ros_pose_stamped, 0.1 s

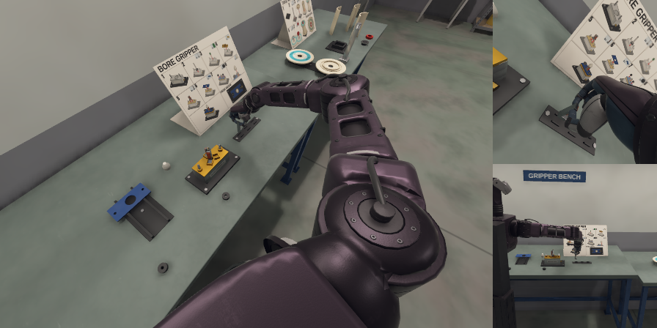R 580 -355 75, 0 0 -100, 96 27 0, 3, tips 15 27 90, 16 47 91, 6 37 55, -8 34 50, -18 34 45. Base. Camera 109 -46 618, 45 -33 -83, -60 -80 0
pose: {position: {x: 0.5802, y: -0.3552, z: 0.0745}, orientation: {x: 0.603, y: 0.798, z: 0.000, w: 0.002}}
gripper: {position: 0.0030}
thumb: {thumb_x: 0.0147, thumb_y: 0.0267, thumb_z: 0.0902}
index: {index_x: 0.0158, index_y: 0.0474, index_z: 0.0914}
middle: {middle_x: 0.0057, middle_y: 0.0372, middle_z: 0.0547}
ring: {ring_x: -0.0080, ring_y: 0.0338, ring_z: 0.0497}
little: {little_x: -0.0179, little_y: 0.0335, little_z: 0.0450}
base: {forward: 0.0000, left: 0.0000, turn_left: 0.000}

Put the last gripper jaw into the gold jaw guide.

pose: {position: {x: 0.5661, y: -0.3352, z: 0.1155}, orientation: {x: 0.647, y: 0.762, z: 0.000, w: -0.001}}
gripper: {position: 0.0000}
thumb: {thumb_x: 0.0155, thumb_y: 0.0309, thumb_z: 0.0883}
index: {index_x: 0.0164, index_y: 0.0433, index_z: 0.0894}
middle: {middle_x: 0.0057, middle_y: 0.0371, middle_z: 0.0548}
ring: {ring_x: -0.0081, ring_y: 0.0338, ring_z: 0.0496}
little: {little_x: -0.0177, little_y: 0.0339, little_z: 0.0446}
base: {forward: 0.0000, left: 0.0002, turn_left: 0.000}
